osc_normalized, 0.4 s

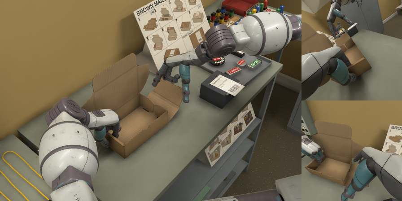R 697 -91 140, -3 43 -90, 100 -3 -5, 86, tips 22 -14 152, 22 130 153, 8 54 93. L 764 154 38, 1 -11 -99, 5 99 -11, 0, tips 22 -42 153, 26 -66 152, 9 -56 76. Base. Camera 141 670 952, 48 -56 -68, -76 -65 0

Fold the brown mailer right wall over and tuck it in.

[0.017, -0.037, 0.016, -0.107, 0.005, 0.182, -0.11, -0.001, 0.088, 0.008, -0.008, -0.096, 0.013, 0.000, 0.000, 0.000, 0.000, 0.000, 0.000, 0.000, 0.000, 0.000, 1.00, 0.000, 0.000, 0.000, 0.000, 0.000, 0.000, 0.000, 0.000, 0.000, 0.000, 0.000, 0.000]
